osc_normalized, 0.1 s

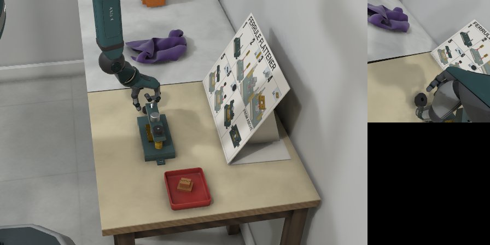R 518 192 32, 0 0 -100, 93 36 0, 26, tips 15 18 124, 15 75 125, 6 44 74. Base. Camera 470 -1228 1129, 9 77 -64, 99 -10 2

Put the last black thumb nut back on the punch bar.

[0.002, 0.002, -0.031, 0.006, -0.004, 0.002, 0.47, 0.000, 0.000, 0.000, 0.000, 0.000, 0.000, 0.000, 0.000, 0.000, 0.000, 0.000, 0.000]
